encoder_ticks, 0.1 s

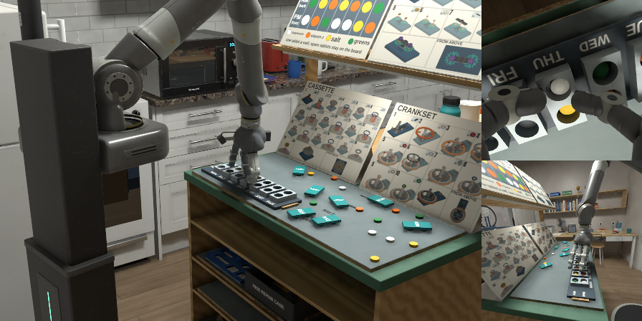R joints 22 46 26 117 -41 23 -37, 542 35 53, 7 12 -99, 49 86 14, 23, tips 0 -27 159, 30 104 172, 0 19 161, -30 102 172. Torso joints 916. Base. Camera -692 -1242 702, 65 69 -32, 73 -69 0
2300,2569,2341,3384,1584,2306,1629,23,0,-27,159,30,104,172,0,19,161,-30,102,172,916,0,0,2048

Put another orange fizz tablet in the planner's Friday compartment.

2336,2573,2356,3372,1583,2327,1590,35,0,-30,158,30,119,162,0,28,161,-30,121,160,916,0,0,2048
